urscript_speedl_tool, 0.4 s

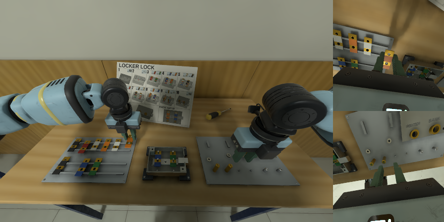R 242 342 175, 0 100 0, 100 0 1, 29. L -150 377 283, 0 100 0, 100 0 -1, 23. Base. Head 0 40. Camera 445, 0 64 77, 100 0 0

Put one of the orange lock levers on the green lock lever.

speedl(in_tool([0.000, 0.000, 0.000, 0.00, 0.00, 0.00]), a=5) # right
rq_move(189) # right
speedl(in_tool([-0.060, 0.212, -0.001, 0.00, 0.00, 0.00]), a=5) # left
rq_move(220) # left
set_base([0.000, 0.000, 0.000])
set_head([0.00, 0.00])
